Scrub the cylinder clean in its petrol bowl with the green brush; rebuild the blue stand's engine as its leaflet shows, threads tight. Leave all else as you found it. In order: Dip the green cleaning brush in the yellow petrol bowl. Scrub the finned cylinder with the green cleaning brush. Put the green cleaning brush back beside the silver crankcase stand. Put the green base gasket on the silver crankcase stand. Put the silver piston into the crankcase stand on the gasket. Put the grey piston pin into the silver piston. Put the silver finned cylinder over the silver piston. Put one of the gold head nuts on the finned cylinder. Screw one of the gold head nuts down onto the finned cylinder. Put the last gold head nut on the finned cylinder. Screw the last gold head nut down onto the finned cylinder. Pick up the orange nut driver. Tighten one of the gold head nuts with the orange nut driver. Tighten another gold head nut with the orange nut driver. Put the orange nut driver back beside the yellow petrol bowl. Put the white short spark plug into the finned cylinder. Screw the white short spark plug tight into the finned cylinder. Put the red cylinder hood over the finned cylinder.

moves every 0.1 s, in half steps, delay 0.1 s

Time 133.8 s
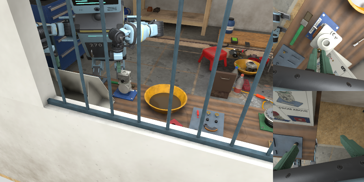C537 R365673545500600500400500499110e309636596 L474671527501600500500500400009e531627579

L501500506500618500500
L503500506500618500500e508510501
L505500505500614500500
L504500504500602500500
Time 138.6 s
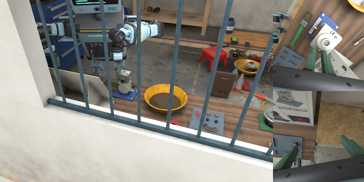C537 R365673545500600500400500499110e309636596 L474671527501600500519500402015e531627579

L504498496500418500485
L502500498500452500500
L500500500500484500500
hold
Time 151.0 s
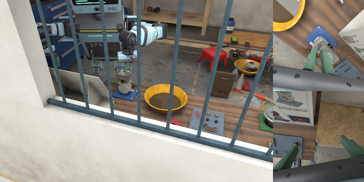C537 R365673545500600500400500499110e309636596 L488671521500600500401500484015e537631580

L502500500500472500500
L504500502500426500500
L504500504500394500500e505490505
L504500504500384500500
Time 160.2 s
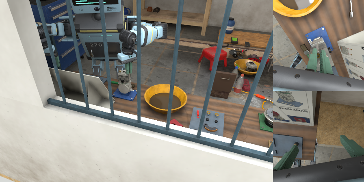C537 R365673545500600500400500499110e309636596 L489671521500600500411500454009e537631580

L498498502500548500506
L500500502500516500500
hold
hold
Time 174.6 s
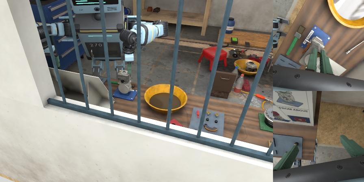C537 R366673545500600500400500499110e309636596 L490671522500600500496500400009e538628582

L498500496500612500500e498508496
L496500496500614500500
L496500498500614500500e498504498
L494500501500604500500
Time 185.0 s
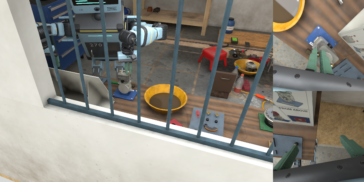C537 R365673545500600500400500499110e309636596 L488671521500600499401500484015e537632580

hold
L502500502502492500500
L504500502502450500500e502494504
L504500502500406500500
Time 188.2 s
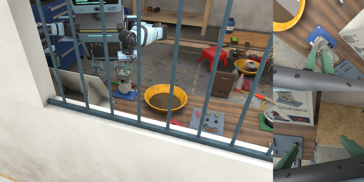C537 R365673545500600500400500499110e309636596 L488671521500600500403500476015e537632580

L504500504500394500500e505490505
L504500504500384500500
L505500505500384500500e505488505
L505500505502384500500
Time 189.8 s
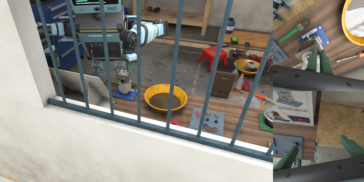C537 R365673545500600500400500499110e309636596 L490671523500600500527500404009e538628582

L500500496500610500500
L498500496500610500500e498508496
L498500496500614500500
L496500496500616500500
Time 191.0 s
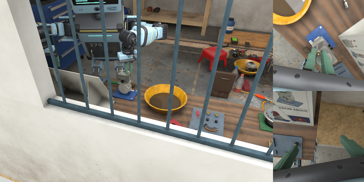C537 R365673545500600500400500499110e309636596 L489671521500600500409500459015e537632580

L504500504500382500500
L503498506500386500500e505488507
L503500506500386500500
L503500506500386500500
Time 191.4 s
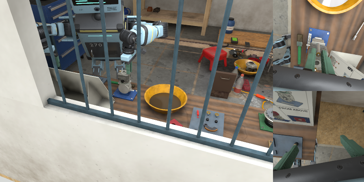C537 R365673545500600500400500499110e309636596 L490671522501600500483500401015e538629582

L499500506500388502500e503486506
L498500504500398502500
L498498504502412500485
L498502504502446500500
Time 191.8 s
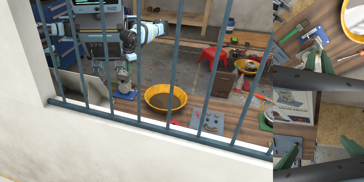C537 R365673545500600500400500499110e309636596 L490671523500600500556500417011e539627582

L498500500500480500500
L498500500500496500500
L500500500500502500500
L500500498500538500500
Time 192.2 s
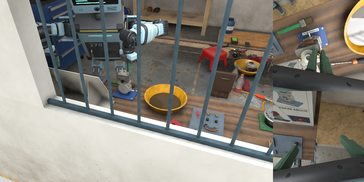C537 R365673545500600500400500499110e309636596 L489671524501600500563500423009e538627582

L502500496500584500500e500506498
L501500494500608500500
L499500494500610500500e498508496
L500500496500604500500
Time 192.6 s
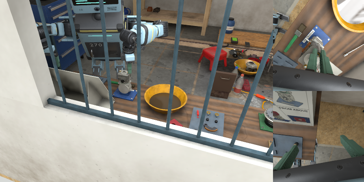C537 R365673545500600500400500499110e309636596 L490671523501600500507500400009e538628582

L498500496498594500500
L496500498500566500500
L496500502500530502500
hold
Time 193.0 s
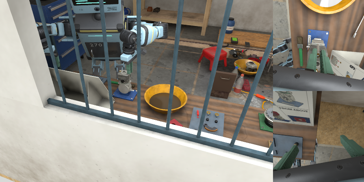C537 R366673545500600500400500499110e309636596 L490671521501600500452500412010e538630581

L495500505
L487500510504502502510
L487500508502502502500e496496498
Le498494500
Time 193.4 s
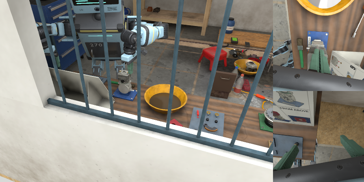C537 R366673545500600500400500499110e309636596 L491671521501600499451500413008e538631581

hold
hold
hold
hold
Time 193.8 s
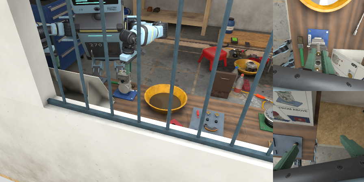C537 R365673545500600500400500499110e309636596 L489671522500600500450500413016e538630581

hold
R508500519 L500482500
R515500539 L500464500
R515498545 L500456502
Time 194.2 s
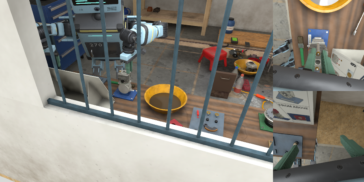C537 R367673548500600500400500499110e309636596 L489668522500600500450500413016e538629581

R513498539 L500462502
R509500521 L500478500
hold
hold
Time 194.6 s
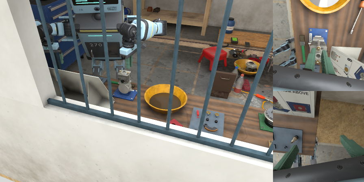C537 R369673554500600500400500499110e307636598 L489662522500600500451500413016e536626581

R500500500
hold
hold
hold
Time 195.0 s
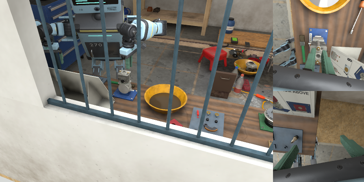C537 R369673554500600500400500499110e307636598 L489662522500600500451500413016e536626581

L500502498
hold
hold
hold
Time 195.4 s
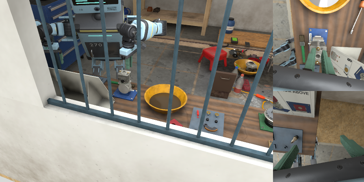C537 R369673554500600500400500499110e307636598 L489662522500600500451500413016e536626581

hold
B501502500
B503505500
B504508500
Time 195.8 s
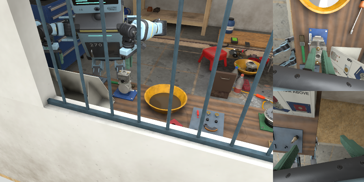C537 R369673554500600500400500499110e308636598 L490662521500600500451500413016e536626581

B505510500
B507512500
B508515500
B509518500
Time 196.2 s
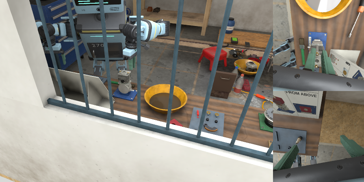C537 R375673551500600500400500499110e314636595 L495662518500600500451500413016e542626578

R502500500 B510520500
B511521500
B512523499
B514526499
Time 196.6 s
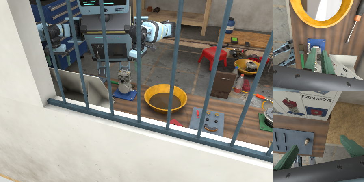C537 R383673547500600500400500499110e320636592 L504662514500600500451500413016e549626575

B515528500
B515530500
B516531500
B517533500
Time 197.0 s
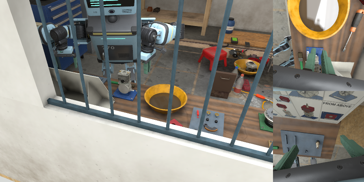C537 R397673540500600500400500499110e336636584 L518662507500600500450500413016e564626566

B518535500
B518536499
B519536499
B520537500
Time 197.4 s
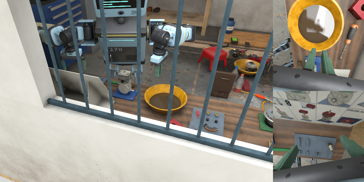C537 R413673532500600500400500499110e351636576 L533662499500600500450500413016e580626558

B520538500
B520539500
B520539500
B520539500
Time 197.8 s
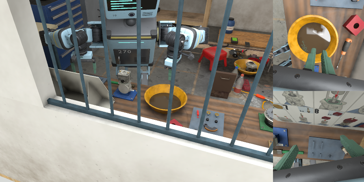C537 R428673524500600500400500499110e364636570 L548662491500600500450500413016e593626552

B521540499
B521539499
B520540500
B520539500
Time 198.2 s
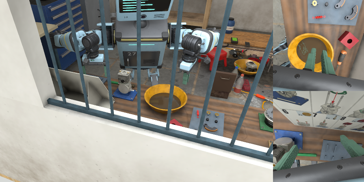C537 R447673514500600500400500499110e386636559 L568662481500600500450500413016e615626540

B520538500
B519537500
B519537499
B519536499
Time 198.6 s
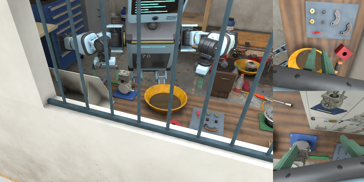C537 R462673507500600500400500499110e399636552 L582662473500600500450500413016e627626534

B518535500
B517533500
B516532500
B516530500
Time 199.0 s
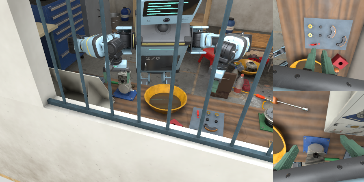C537 R477673499500600500400500499110e414636544 L598662465500600500450500413016e642626526

B515529500
B514527500
B513525499
B512522499
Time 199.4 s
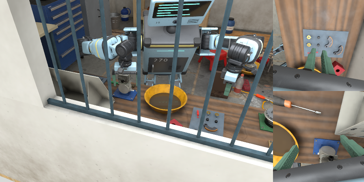C537 R489673493500600500400500499110e427636538 L610662459500600500450500413016e655626519

B510520500
B509518500
B508516500
B507514500
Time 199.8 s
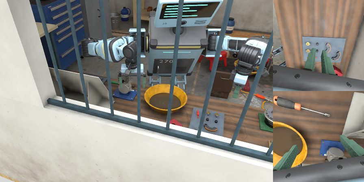C537 R498673488500600500400500500110e436636533 L618662455500600500450500413016e664626514

B506511500
B505509500
B503506500
B502503500
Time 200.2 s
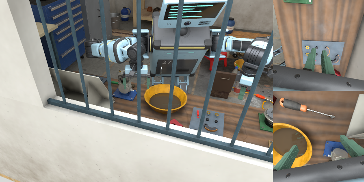C537 R503673486500600500400500500110e441636531 L623662452500600500450500413016e670626512

hold
hold
hold
hold
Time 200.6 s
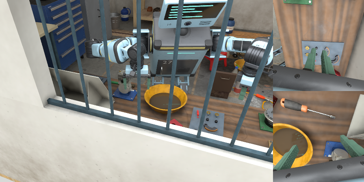C537 R503673486500600500400500500110e442636530 L623662452500600500450500413016e670626511

R505504491496514500460
R510508481490530501460
R515514474486544504460
R519516470484554504463
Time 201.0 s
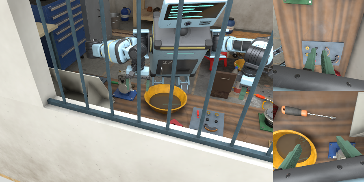C537 R504674483499600496401500515084e442636529 L623662452500600500450500413016e670626511

R520516465483558506500
R518516466483560510500e531486470
R518516466483560512500e534484468
R518514468483560512500e538488465
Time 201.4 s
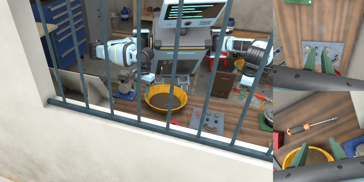C537 R509678475487598485421499561055e449634522 L623662452500600500450500413016e670626511

R517514470485560512500e546488462
R517516470489560513500e552490460
R517516472492560517500e562476460
R517516474492558519500e566470464
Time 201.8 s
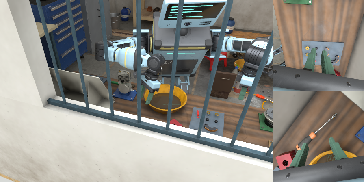C537 R512681469473595485451499587055e457633516 L623662452500600500450500413016e670626511

R517514474494558519500e574470465
R519514476496560519500e583466468
R520514478498558518500e587474470
R520514478500558518500e593484471
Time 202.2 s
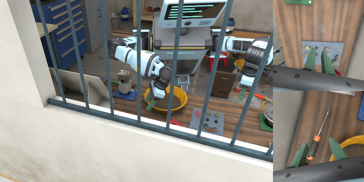C537 R516685463454589501500499600055e479625507 L623662452500600500450500413016e670626511

R520516478502558518500e591504471
R522516479504558518500
R518524486506546513500
R513530490505532511500
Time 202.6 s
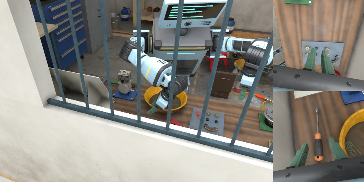C537 R520688459448583521538499593055e494627502 L623662452500600500450500413016e670627511

R505520495501516506500
hold
R498500500500500500500
hold
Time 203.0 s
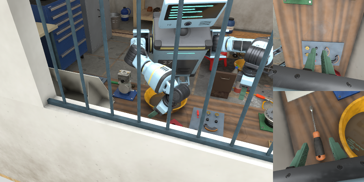C537 R521691458448581528548500588055e500632500 L623662452500600500450500413016e670626511

hold
R499526494
R499550492500498500500
R497560492500496500500
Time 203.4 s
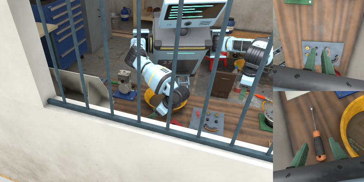C537 R521695457448581528547500588055e501634499 L623662452500600500450500413016e670627511

R497558492
R499548494
R500536498
R500532500
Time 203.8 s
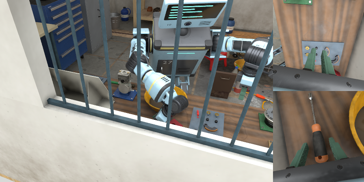C537 R521706456448581527546500589055e502641498 L623662452500600500450500413016e670627511

R500530500
R500518500
hold
R500512500502498498460
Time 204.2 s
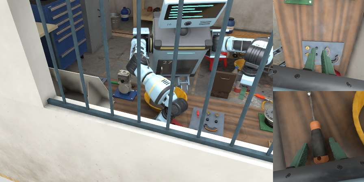C537 R521710456447581526546501589054e503643498 L623662452500600500450500413016e670626511

R500512500502498498460
R500512502502500496460
R503512508504500496462
R503512508
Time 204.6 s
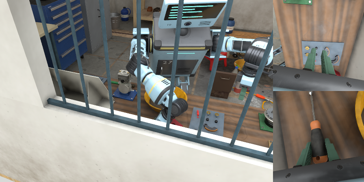C537 R521710455447581525546502589033e503643498 L623662452500600500450500413016e670627511

hold
hold
hold
R505494509
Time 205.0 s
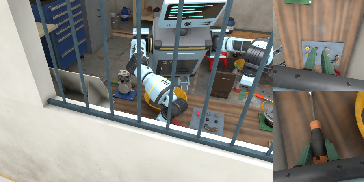C537 R520710455447581525546502589033e503643498 L623662452500600500450500413016e670627511

R506474513
R506454517
R509442525
R506424519e489448511
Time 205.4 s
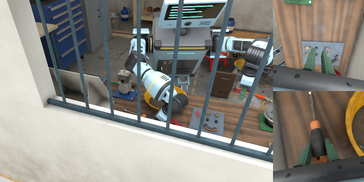C537 R522704458448581526546500589033e501640498 L623662452500600500450500413016e670627511

R503406510e500434516
R502392504e510428519
R500388502e513434521
R500392500
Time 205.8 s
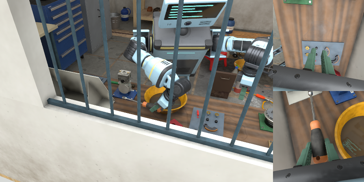C537 R523679460448581527546500589033e500623503 L623662452500600500450500413016e670626511

R500400500
R500424500
R502448500
R502474500
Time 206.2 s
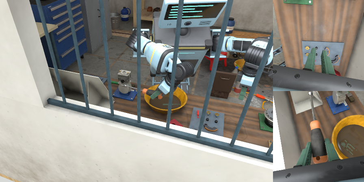C537 R523663460448581527546500589033e503615506 L623662452500600500450500413016e670626511

hold
hold
hold
hold
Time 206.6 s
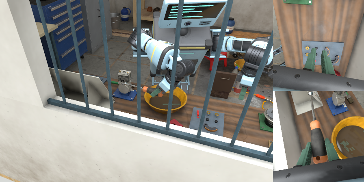C537 R523661460448581527546500589033e505612507 L623662452500600500450500413016e670626511

B497499500
B489495500
R498498502500498500500 B477489500
B465484500
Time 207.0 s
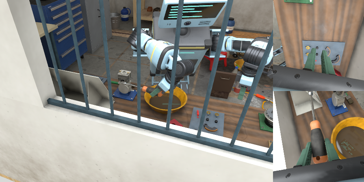C537 R522662463448581527546500589033e504612509 L622663454500600500450500413016e669626513

B455480500
R498498504 B448477499
B445475499
B444475500
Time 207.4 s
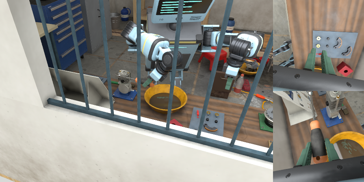C537 R512661484448581526545500589033e495612528 L613662475500600500450500414016e661626531

B446476500
B452478500
B459481500
B469486500
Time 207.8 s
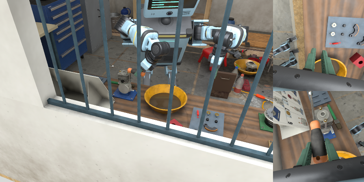C537 R500661509448581526545500589033e483612556 L601662501500600500450500414016e648626559

B481491499
hold
hold
hold
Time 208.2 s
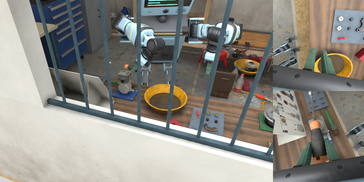C537 R498661514448582526545500589033e480612561 L598662505500600499450500414016e646626564

hold
hold
hold
hold
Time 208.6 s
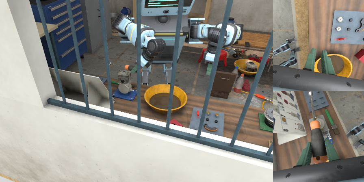C537 R498661514448581526545500589033e480612561 L599662505500600500450500414016e646626564

hold
R493480505492500485500
R485460510482500466500
R476442515474500453500
